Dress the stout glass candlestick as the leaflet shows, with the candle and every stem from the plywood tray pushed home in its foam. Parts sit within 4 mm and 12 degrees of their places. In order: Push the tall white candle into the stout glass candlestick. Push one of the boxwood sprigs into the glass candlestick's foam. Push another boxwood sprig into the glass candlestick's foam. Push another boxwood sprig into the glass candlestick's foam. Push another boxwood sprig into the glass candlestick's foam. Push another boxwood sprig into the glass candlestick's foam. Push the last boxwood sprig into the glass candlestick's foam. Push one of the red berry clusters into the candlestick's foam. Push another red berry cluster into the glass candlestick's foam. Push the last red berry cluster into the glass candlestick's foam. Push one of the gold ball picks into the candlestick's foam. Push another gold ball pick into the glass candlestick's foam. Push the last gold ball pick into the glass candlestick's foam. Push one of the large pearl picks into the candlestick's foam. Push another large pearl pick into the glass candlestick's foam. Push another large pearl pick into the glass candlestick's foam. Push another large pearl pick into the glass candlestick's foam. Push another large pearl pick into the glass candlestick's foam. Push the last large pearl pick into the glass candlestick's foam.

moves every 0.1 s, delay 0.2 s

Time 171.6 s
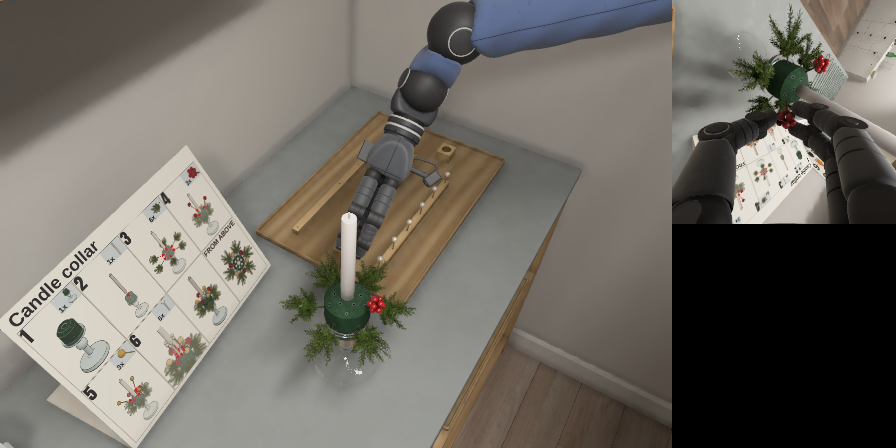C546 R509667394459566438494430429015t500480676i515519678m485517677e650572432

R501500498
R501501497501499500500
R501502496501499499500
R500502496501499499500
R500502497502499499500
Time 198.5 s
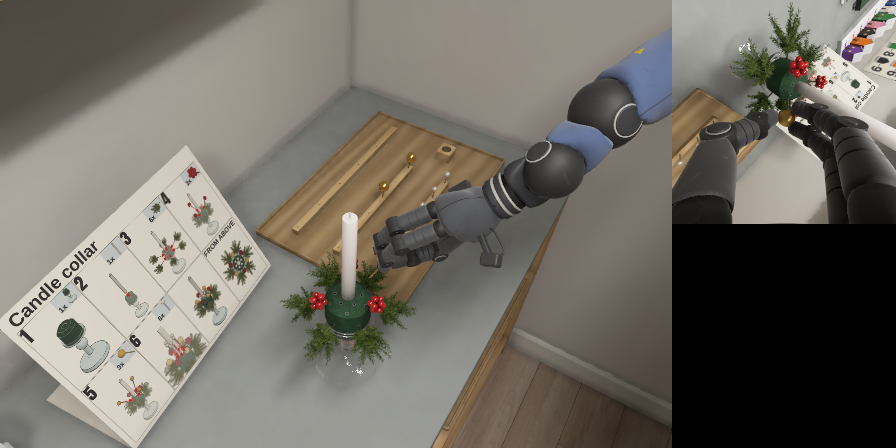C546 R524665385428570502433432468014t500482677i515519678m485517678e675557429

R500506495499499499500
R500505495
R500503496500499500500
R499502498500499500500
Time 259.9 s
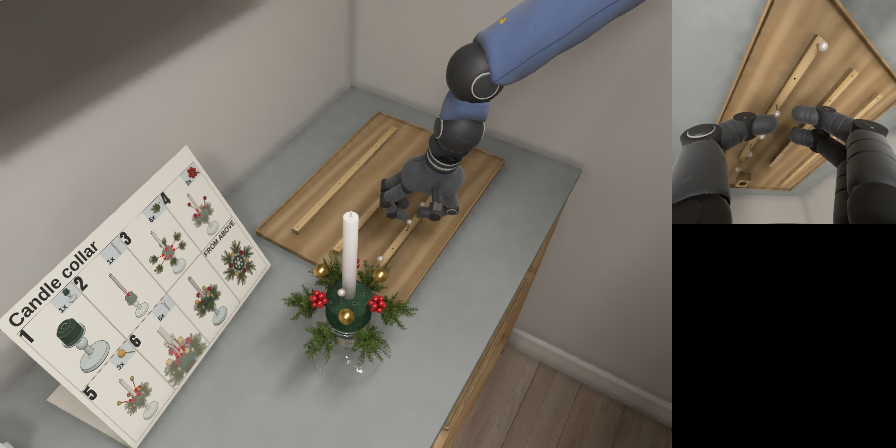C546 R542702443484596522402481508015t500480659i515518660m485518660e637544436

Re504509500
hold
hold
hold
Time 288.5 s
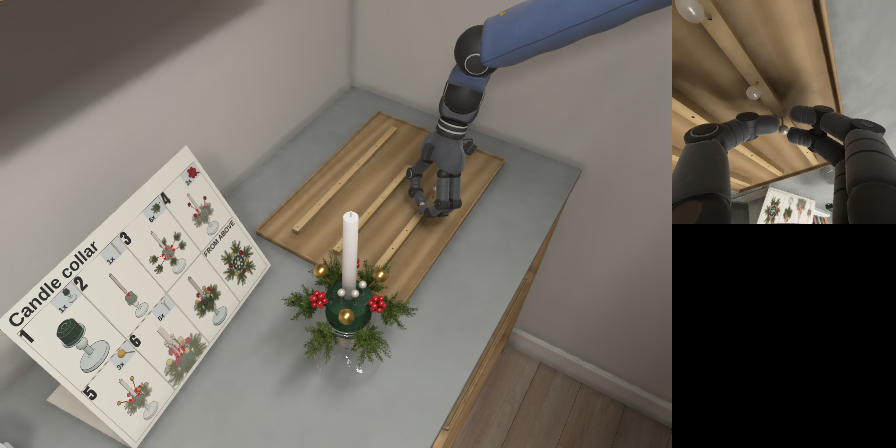C546 R551715461479595475544486411007t500484659i515515660m485514660e643563434

Ri500495500
Rt500500499i500498499m500499499
Rt500503499m500497499
hold
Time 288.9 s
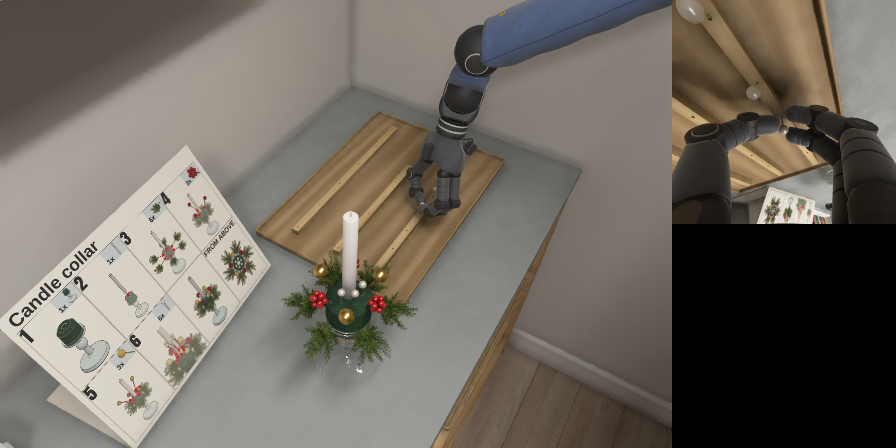C546 R551715461479595475544486411005t500484659i515510660m485513661e643562434

Rt500503499m500497499
R500497499
R500495499i500499500
R500492499
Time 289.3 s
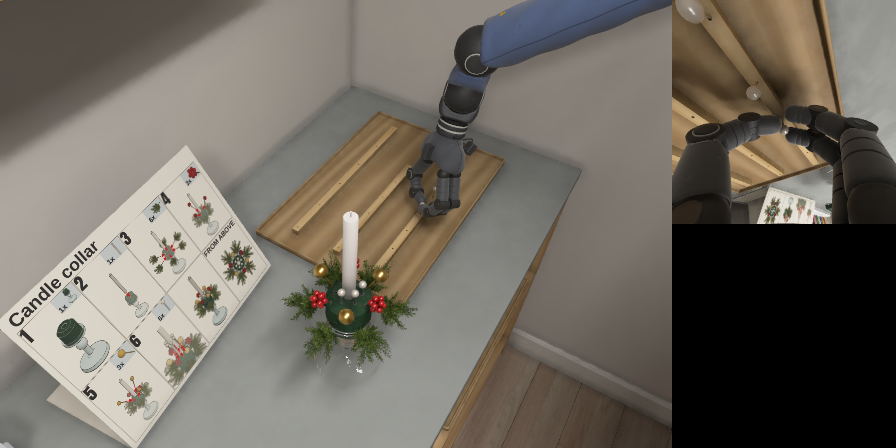C546 R551715461479595475544486411003t500485659i515510659m485513661e643563434

R501488498m500497499
R501484498
R500480498
R499481499
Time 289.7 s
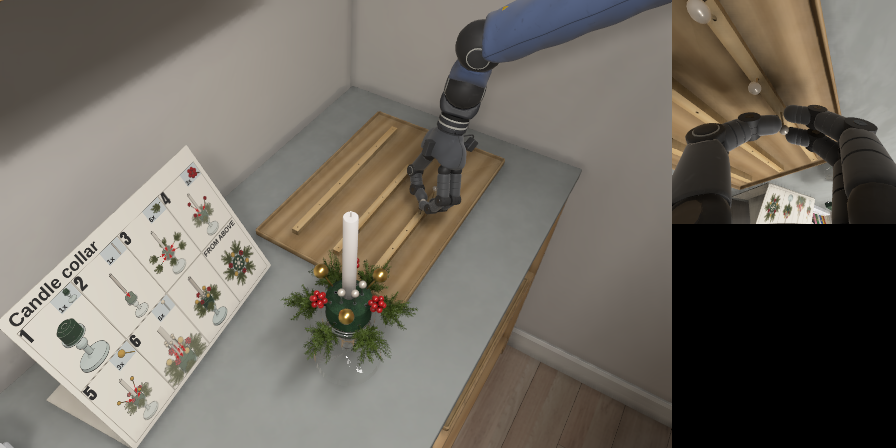C546 R551712461479595475543486411003t500485659i515509659m485513661e644561434

R500485499
R500491499
hold
hold
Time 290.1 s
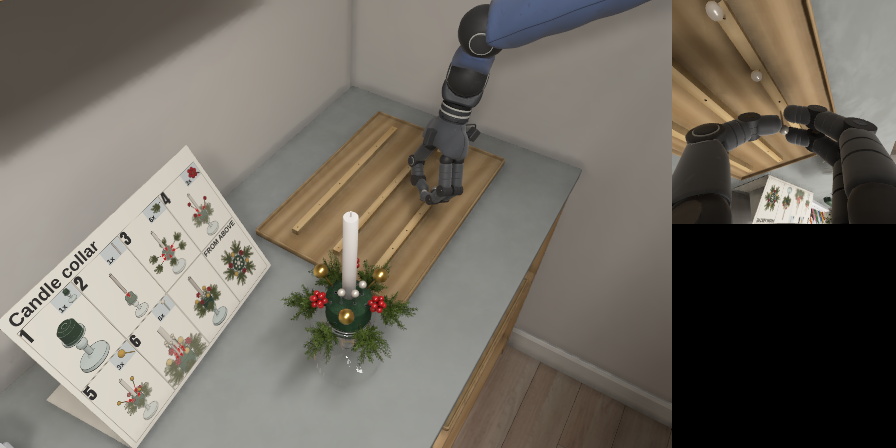C546 R551705461479595475543486411003t500485659i515509659m485513661e647558435

R501498498
hold
R499494495
R496488488500499500500
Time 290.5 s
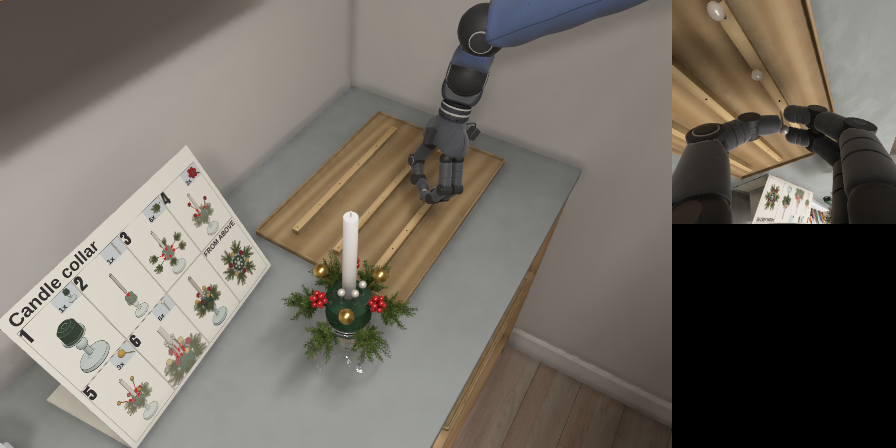C546 R551705461479594475543486411003t500485659i515509659m485513661e647558435

R493480478499496500500e497491501
R490473468499493500500
R486467462499490500500
R484465457498488500500
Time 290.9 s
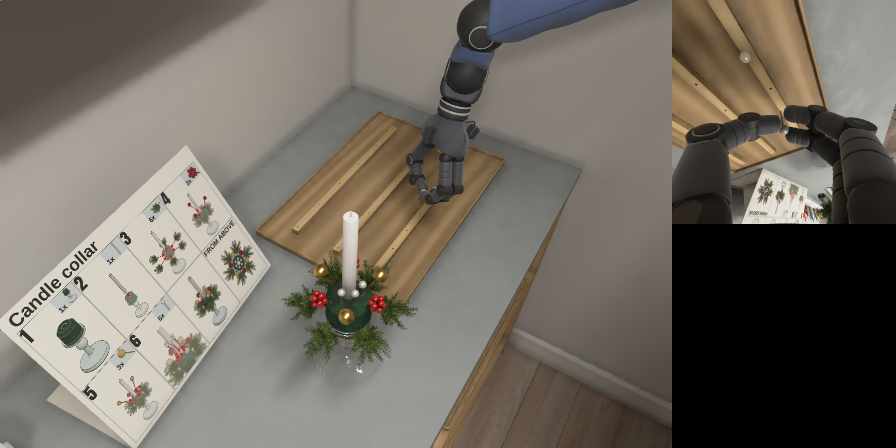C546 R549700454480594473547485413003t500485659i515509659m485513661e648555435

R482465455497485500500
R482466455498483500500t500503499m500496498e481486502
R480467455498482500500e475484502
R480468455498482500500e473485501
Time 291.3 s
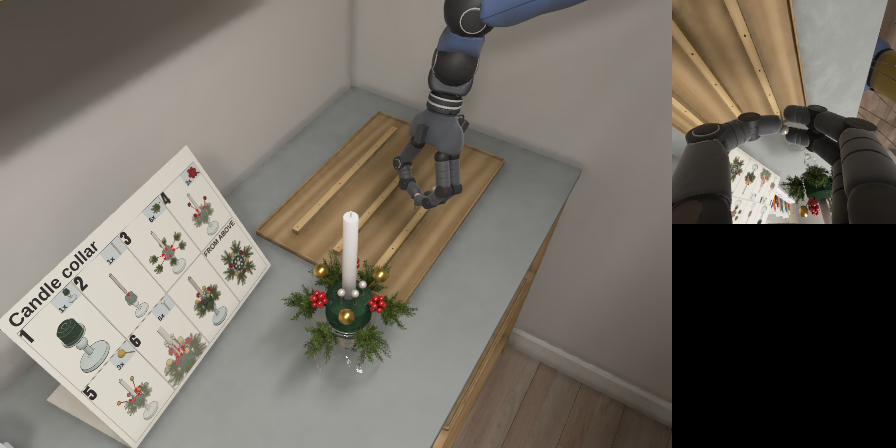C546 R542685437485594468562484424003t500486659i515509659m485513661e647550435

R480469454499482499500e470487501
R480471454499482499500e466485500
R477472452499482499500
R476475451500483499500
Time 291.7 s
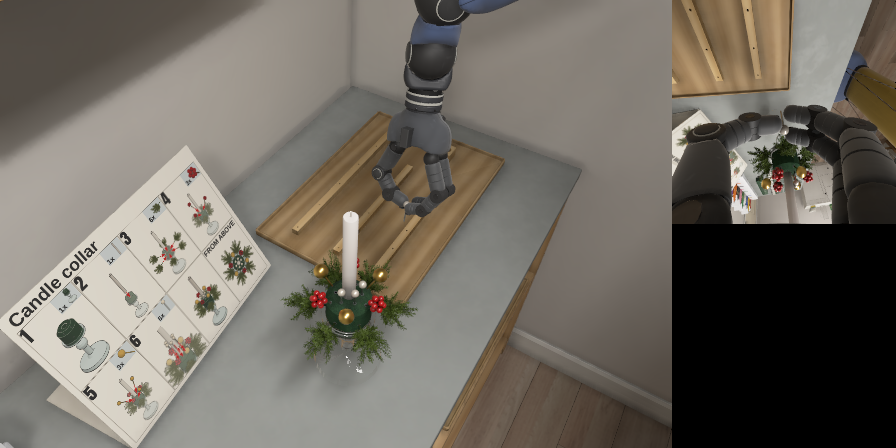C546 R533672418494593465580484442002t500486659i515509659m485513661e638543435

R475477451501484499500
R475483452500487499500
R476491457500490499500e458493494
R479500466500494499500
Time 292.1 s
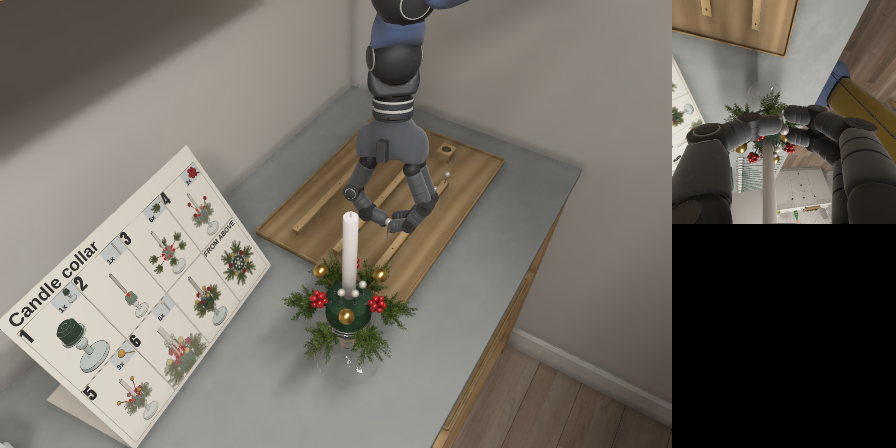C546 R523663398503594465591483463002t500486659i515509659m485513661e622536435

R484506474500497500500
R489511481
R493510488
hold
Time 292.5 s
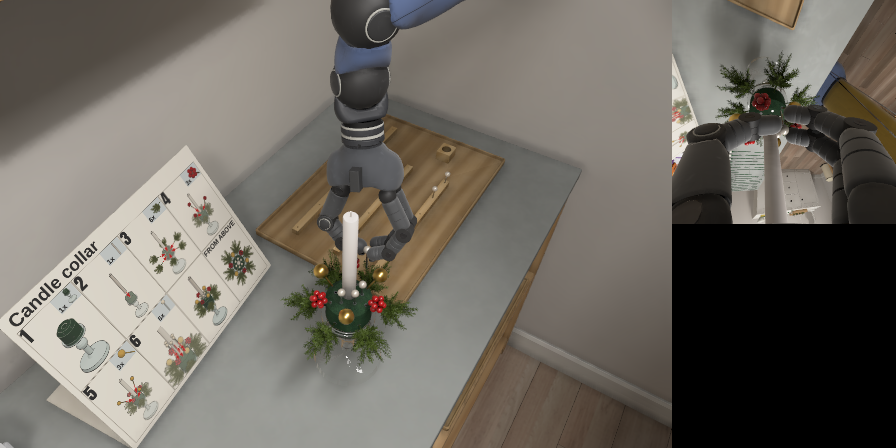C546 R514664385507594466594482471002t500486659i515509659m485513661e607535433

R499499497
hold
hold
R499500498500499501500
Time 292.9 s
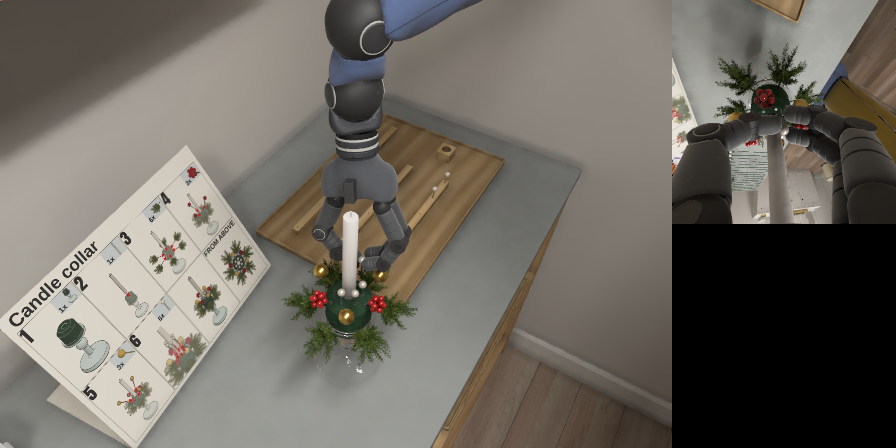C546 R513666384507594465594482470002t500486659i515509659m485513661e604537432

R497501499500497501500
R497501499500497501500
R497501498500498502500
R498501498
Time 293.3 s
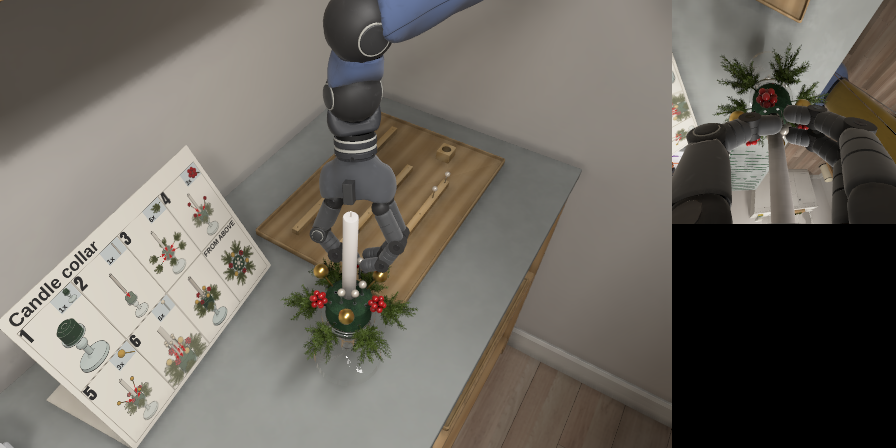C546 R512667383507594465595483473002t500486659i515509659m485513661e603537432

R500501497
R500501497
R500501496
R499501496
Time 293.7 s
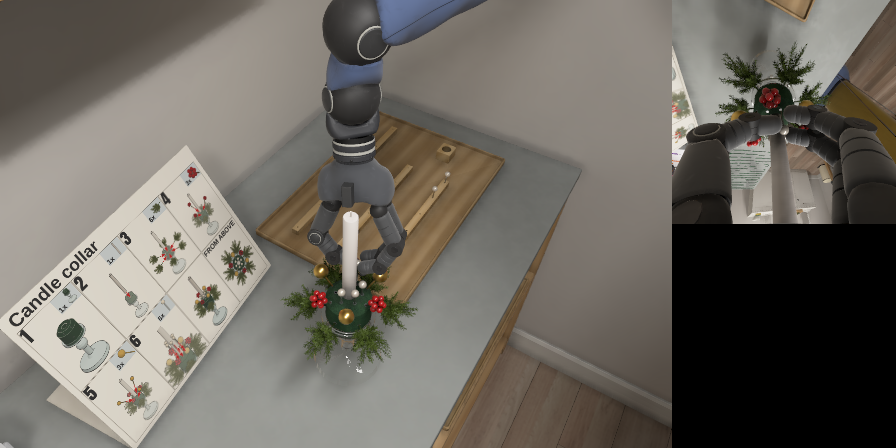C546 R511668383506594465595485474002t500486659i515509659m485513661e603538432

R500501497
R500501498
hold
R500501499
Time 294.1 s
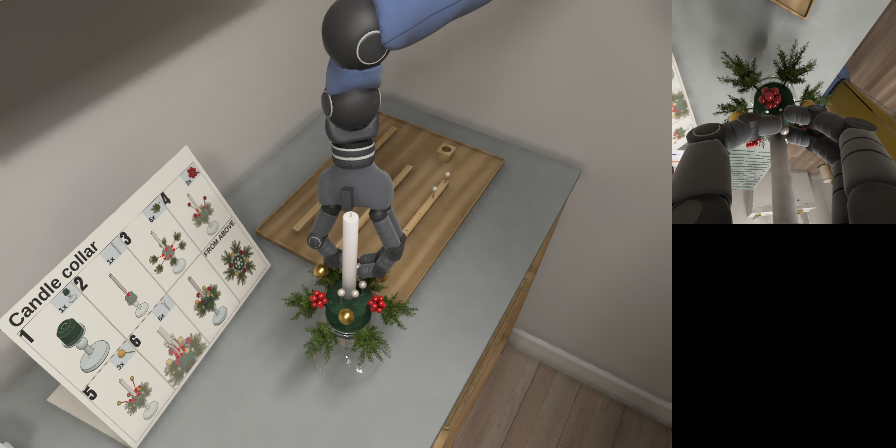C546 R511669382506594465595485474002t500486659i515509659m485513661e603539432

R501501499
R501500498500499500500
hold
hold
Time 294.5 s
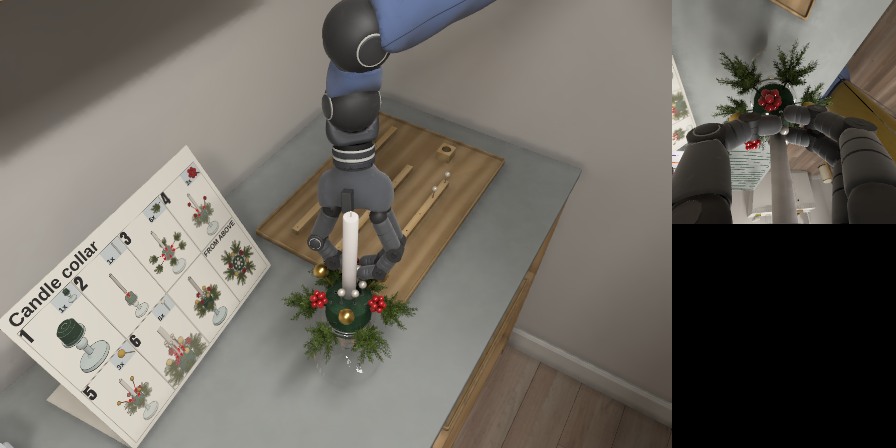C546 R511670382506594465595485474002t500486659i515509659m485513661e602539432

R500499499
hold
hold
Rt500501500m500498499
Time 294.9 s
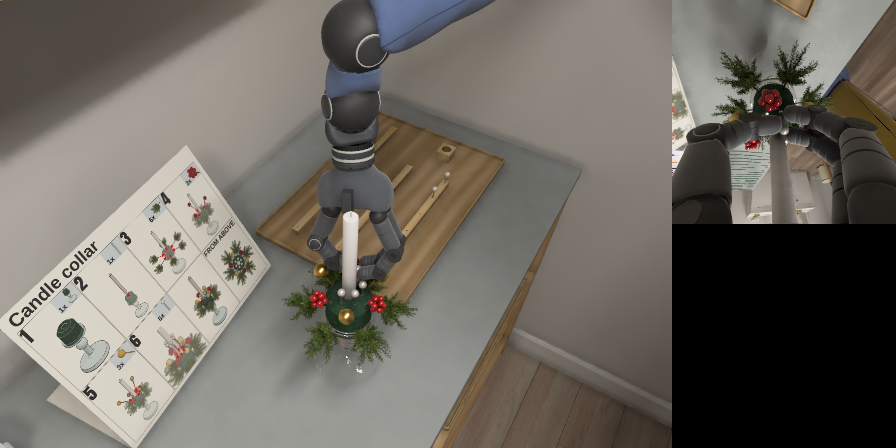C546 R511670382506594465596485475002t500486659i515509659m485513661e602539432

Rt500500499m500499500
Rt500498500i500502500m500502500
Rt500497500i500503500m500503500
Rt500496500i500505500m500504500
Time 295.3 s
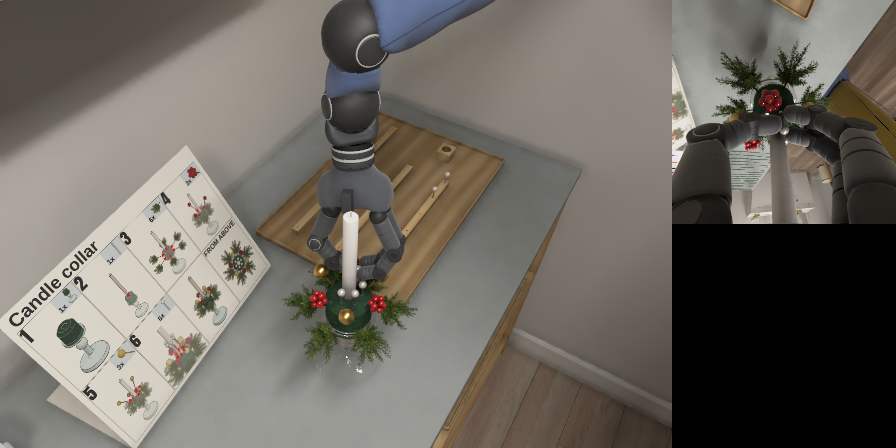C546 R511670382506594465596485475003t500485659i515509659m485513661e602540432

Rt500495500i500507501m500505500
Rt500497500i500507501m500503500
Rm500501499
hold
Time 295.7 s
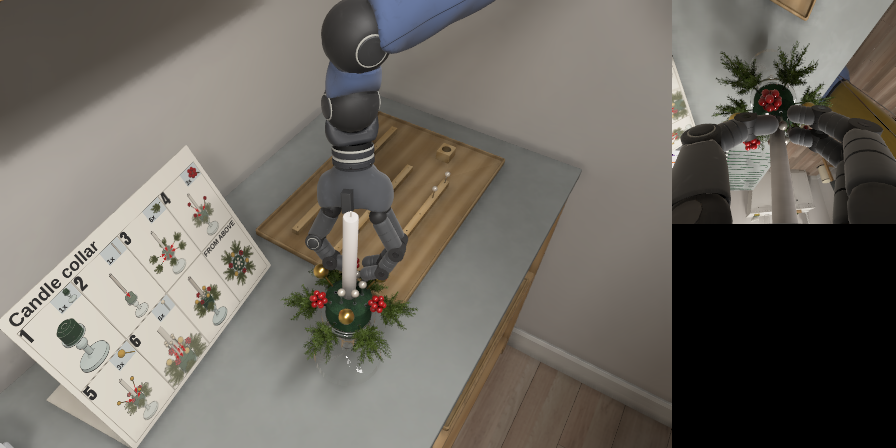C546 R511670382506594465596485475013t500481659i515514660m485518661e602540432

hold
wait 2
R500496499502502501500
R499493500503504502500
R497491503505507504500
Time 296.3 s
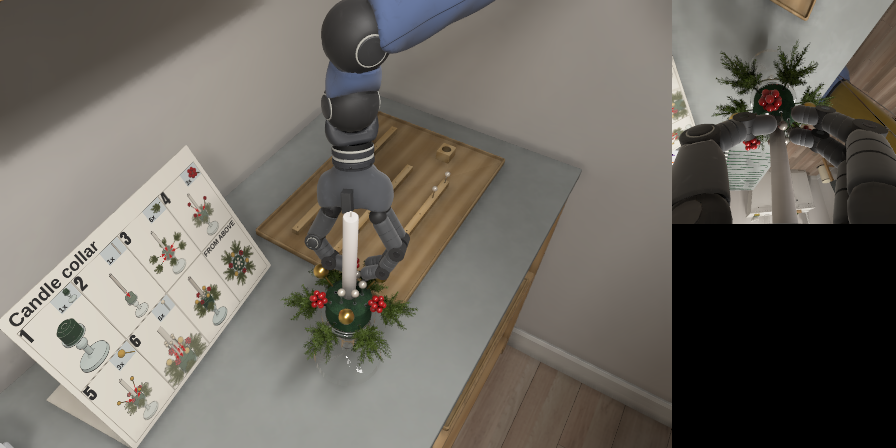C546 R511670382506594465596485475015t500480659i515518660m485518660e602539432

R495491505507510505500
R495495506506510505500
R496500505505507504500
R497504503503504502500
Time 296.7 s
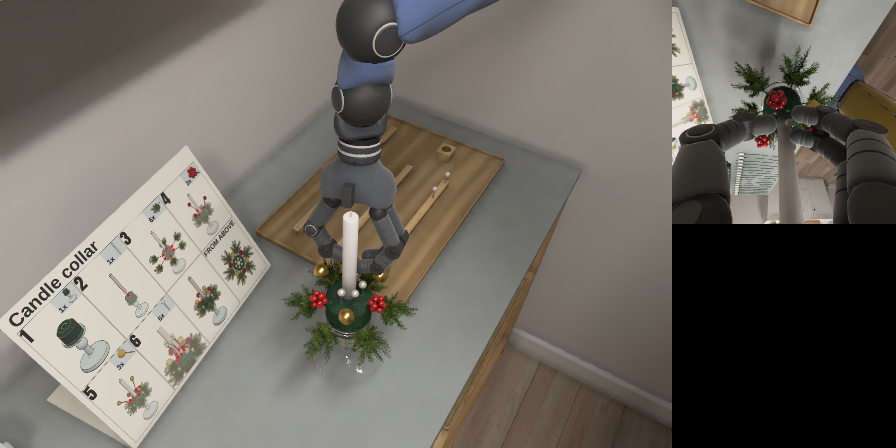C546 R509667385497596473593493463015t500480659i515518660m485518660e607538433

R498504500
R500503498e499500500
R500501498
R501500498
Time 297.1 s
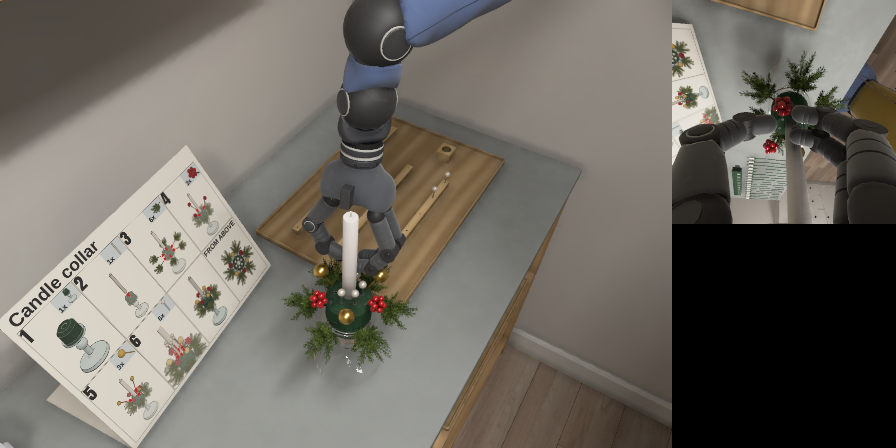C546 R508669386493597477591496458015t500480659i515518660m485518660e609540433

R501500498
hold
Rm500501501
R500498499
R501492500m500502501
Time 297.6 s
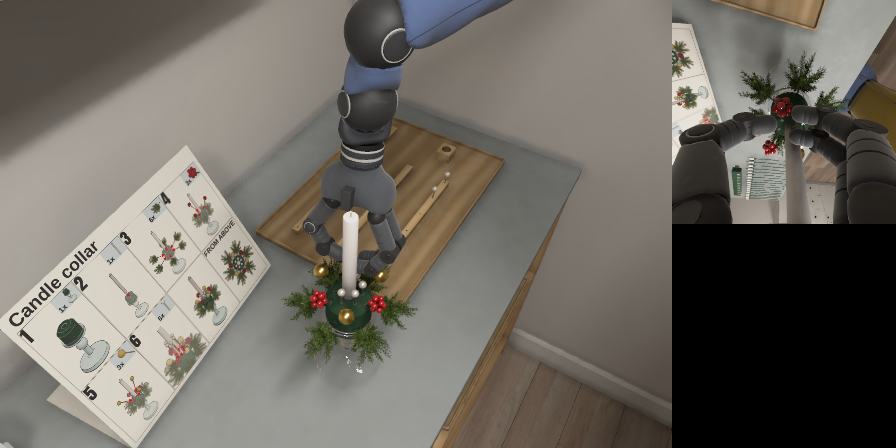C546 R508669386493597477591496458015t500480659i515518660m485517659e609539433

R502486501
R507487507m500501500
R513493514
R520499526m500499500
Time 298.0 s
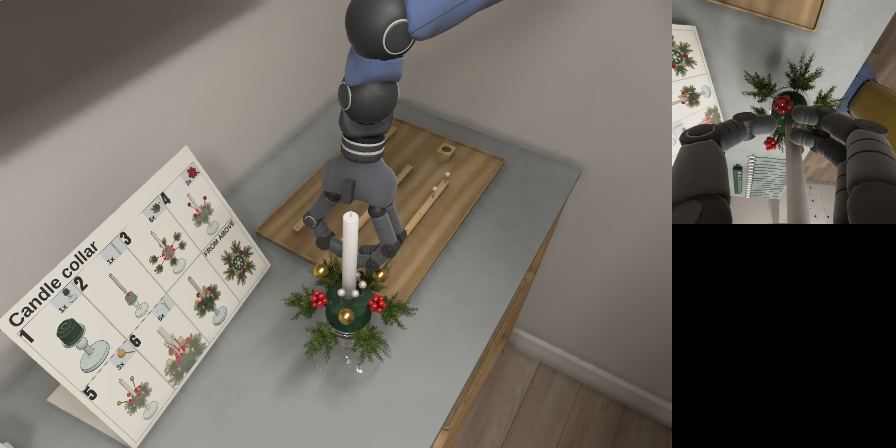C546 R508666387493597477591497458016t500480659i515518660m485519660e610538433

R525505535e529502504
R529511543499501500500e533503504
R530515548498502499500
R531518550498503498500
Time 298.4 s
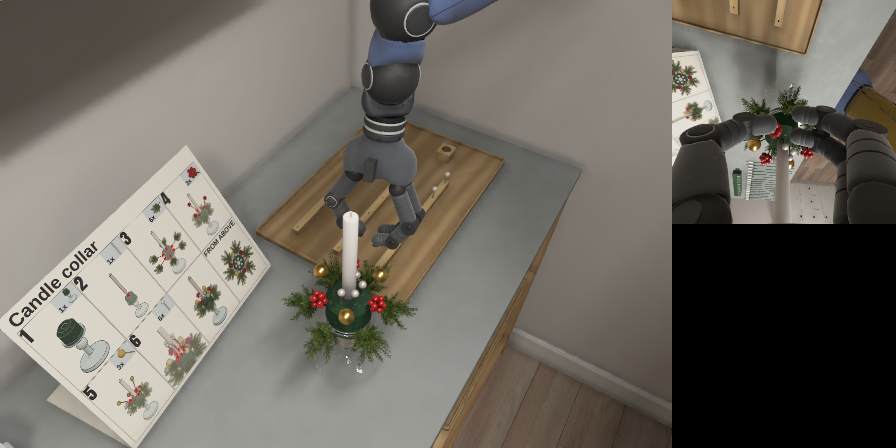C546 R518667400493597476591496458016t500480659i515518660m485518660e620538435

R529520550498504499500
R528521550498504499500e518510501
R529523550498504499500e513508501
R528523550498504499500
